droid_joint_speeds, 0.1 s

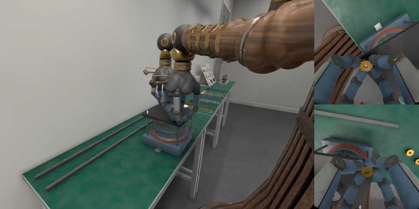R joints -15 1 -7 97 1 -98 147, 511 -70 967, 0 1 -100, -59 -81 0, 18, tips 0 -18 178, 18 -9 177, 13 20 177, -21 3 179. L joints -58 -19 19 114 6 -96 -129, 358 77 968, 0 0 -100, 98 20 0, 19, tips 0 20 179, 20 -9 178, -8 -19 178, -18 7 177. Torso joints 706. Camera 155 545 1205, 51 -79 -34, -84 -55 1

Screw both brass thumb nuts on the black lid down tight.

[0.00, 0.00, 0.00, 0.00, 0.00, 0.00, 0.00, 0.98, 0.010, -0.003, 0.002, 0.000, 0.000, 0.000, 0.000, 0.000, 0.000, 0.000, 0.000, 0.000, 0.00, 0.00, 0.00, 0.00, 0.00, 0.00, 0.00, 0.98, 0.000, 0.000, 0.000, 0.005, 0.001, -0.009, 0.015, -0.014, 0.004, -0.008, -0.021, -0.001, 0.000]
